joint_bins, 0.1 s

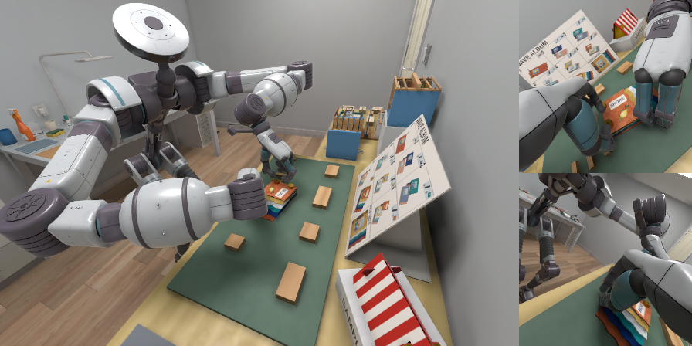R joints 109 48 -76 96 139 -81 -82, 635 -97 36, -24 34 -91, -51 75 42, 4, tips 22 46 153, 29 71 155, 6 70 155. L joints 130 38 -95 126 53 -85 90, 672 15 58, 3 0 -100, -100 1 -3, 17, tips 24 -32 133, 26 -84 135, 8 -54 93. Torso joints 274. Camera 1048 -542 506, -54 65 -53, 80 60 -7

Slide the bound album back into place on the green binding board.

128 128 128 128 128 128 128 9 128 128 128 128 128 128 128 128 128 127 128 128 129 127 128 129 32 128 126 128 128 129 128 128 128 127 128
